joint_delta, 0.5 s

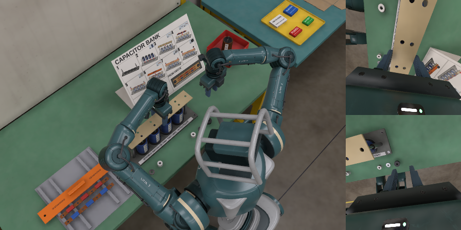R joints 132 57 -97 117 -56 105 -118, 333 -229 171, -1 0 -100, 3 -100 0, 33. L joints 127 15 -100 91 -55 91 -16, 400 11 150, 0 2 -100, 100 2 0, 55. Torso joints 243. Base. Camera -193 475 1394, 39 -35 -85, -69 -72 -1

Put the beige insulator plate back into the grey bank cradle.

L492500496508492488505490 B500500500
